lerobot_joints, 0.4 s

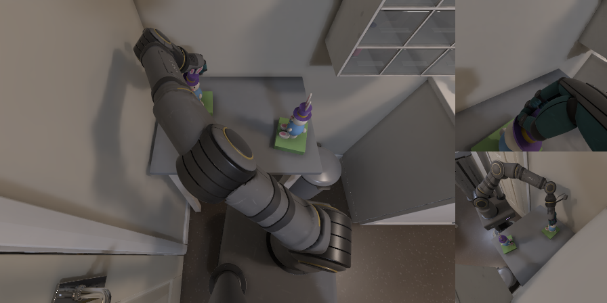R joints -83 47 -54 71 0 60 111, 488 356 160, 30 30 -91, 56 -82 -8, 0, tips 18 36 100, 18 44 103, 4 51 104. Torso joints 524. Base. Camera -1 167 635, 44 7 -90, 15 -99 0
{"j1.pos": -83.1, "j2.pos": 47.3, "j3.pos": -53.5, "j4.pos": 71.4, "j5.pos": -0.3, "j6.pos": 60.2, "j7.pos": 110.6, "grip.pos": 0, "thumb_x.pos": 18.5, "thumb_y.pos": 36.3, "thumb_z.pos": 100.4, "index_x.pos": 18.3, "index_y.pos": 43.9, "index_z.pos": 103.1, "middle_x.pos": 3.8, "middle_y.pos": 51.5, "middle_z.pos": 104.2, "t1.pos": 523.9, "forward.pos": 0.0, "left.pos": 0.0, "turn_left.pos": 0.0}

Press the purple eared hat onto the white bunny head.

{"j1.pos": -82.9, "j2.pos": 47.8, "j3.pos": -53.2, "j4.pos": 71.1, "j5.pos": 0.0, "j6.pos": 60.1, "j7.pos": 110.9, "grip.pos": 0, "thumb_x.pos": 15.4, "thumb_y.pos": 44.9, "thumb_z.pos": 97.3, "index_x.pos": 16.9, "index_y.pos": 35.8, "index_z.pos": 100.0, "middle_x.pos": 3.9, "middle_y.pos": 44.2, "middle_z.pos": 102.5, "t1.pos": 523.4, "forward.pos": 0.0, "left.pos": 0.1, "turn_left.pos": 0.0}
